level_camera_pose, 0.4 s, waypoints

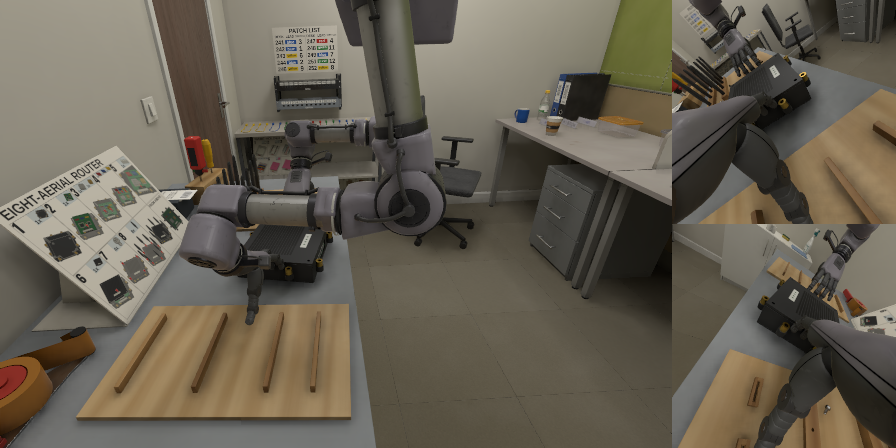R -101 473 951, 9 100 -2, -18 0 -98, 96, tips 16 -38 107, 29 132 104, 5 134 105, -19 133 102, -45 125 81. L -163 472 574, 10 100 -1, -14 0 -99, 96, tips 15 37 107, 29 -132 104, 5 -134 105, -19 -133 101, -45 -125 82. Base. Camera 1366, -2 47 88, 100 3 0
R475618488509600498482500402096t500500500i500500500m500500500r500500500l500500500 L459618393510600499486500401096t500500500i500500500m500500500r500500500l500500500 B500500500

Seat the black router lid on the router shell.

R475618487508600499482500402096i500501500m500517486r500501500 L459618394509600498485500401096m500482485
